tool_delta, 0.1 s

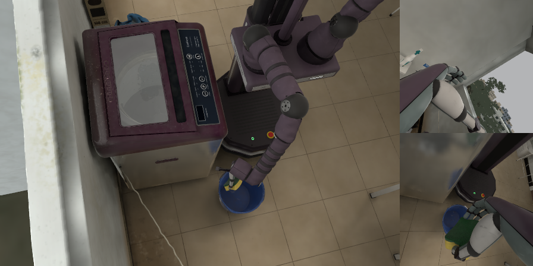R 273 1684 374, -4 91 -41, 25 41 88, 71, tips 16 -1 140, 21 84 140, 4 86 140, -12 89 136, -28 82 121. L 685 831 512, -97 -10 -23, -23 1 97, 114, tips 15 24 137, 21 -109 141, 4 -109 141, -13 -110 136, -28 -111 118. Camera 2386, 7 94 34, 100 -7 0

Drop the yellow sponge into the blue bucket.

R476542559502495504485t499504500i500498500m500497499r500499500l500500500 L500500500500500500500
